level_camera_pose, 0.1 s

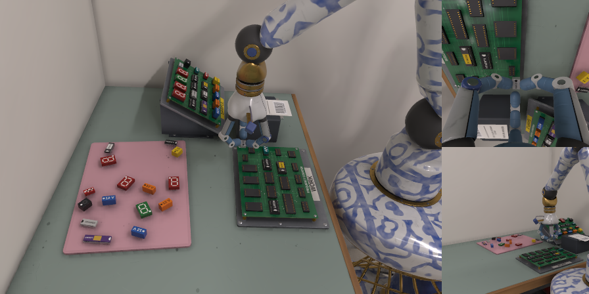R 84 530 671, 1 100 2, -87 0 49, 17, tips 0 -14 133, 13 9 131, -17 9 133. Base. Camera 594, 4 63 78, 100 -6 0
R521633418501600502413500549017t500500500i500500500m500500500 B500500500

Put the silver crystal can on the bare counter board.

R523636418502600502414501551002t500503498i498497498m500501500
